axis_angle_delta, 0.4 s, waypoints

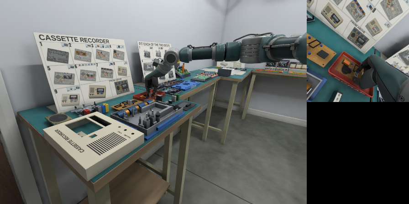R 694 -283 28, 0 1 -100, 100 8 0, 3, tips 16 34 124, 16 59 126, 7 45 63, -10 43 56, -22 42 51. Base. Camera 180 279 253, 62 -70 -34, -74 -67 3

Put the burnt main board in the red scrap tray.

position: 0.0 0.0 -0.1; gripper: 0.8; thumb: 0.0 -0.4 0.0; index: 0.0 0.3 0.0; middle: 0.0 0.0 0.0; ring: 0.0 0.0 0.0; little: 0.1 0.0 0.0
base: 0.0 0.0 0.0
